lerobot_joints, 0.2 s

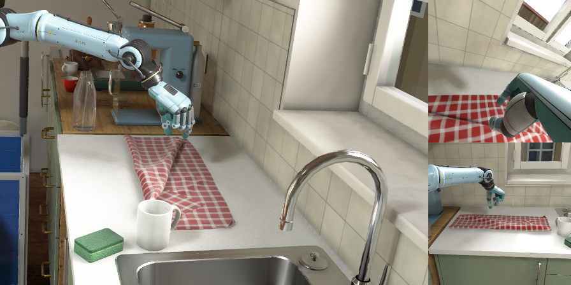R joints -59 14 17 66 7 44 2, 617 708 125, -10 11 -99, 56 83 3, 18, tips 18 31 148, 18 81 149, 8 52 89, -12 48 79, -25 46 71. Camera 2249 284 711, -89 30 -34, 28 95 11
{"j1.pos": -58.9, "j2.pos": 13.6, "j3.pos": 16.5, "j4.pos": 66.4, "j5.pos": 7.3, "j6.pos": 43.8, "j7.pos": 2.5, "grip.pos": 15, "thumb_x.pos": 18.1, "thumb_y.pos": 31.0, "thumb_z.pos": 148.2, "index_x.pos": 18.5, "index_y.pos": 81.2, "index_z.pos": 149.1, "middle_x.pos": 7.7, "middle_y.pos": 51.6, "middle_z.pos": 88.7, "ring_x.pos": -11.7, "ring_y.pos": 48.0, "ring_z.pos": 78.8, "little_x.pos": -25.0, "little_y.pos": 46.1, "little_z.pos": 71.0}

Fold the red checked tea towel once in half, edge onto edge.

{"j1.pos": -56.5, "j2.pos": 15.3, "j3.pos": 15.9, "j4.pos": 64.8, "j5.pos": 0.7, "j6.pos": 43.6, "j7.pos": 16.7, "grip.pos": 16, "thumb_x.pos": 18.0, "thumb_y.pos": 31.1, "thumb_z.pos": 148.2, "index_x.pos": 18.3, "index_y.pos": 81.2, "index_z.pos": 149.0, "middle_x.pos": 7.6, "middle_y.pos": 51.6, "middle_z.pos": 88.8, "ring_x.pos": -11.8, "ring_y.pos": 48.1, "ring_z.pos": 78.0, "little_x.pos": -24.6, "little_y.pos": 46.1, "little_z.pos": 71.1}
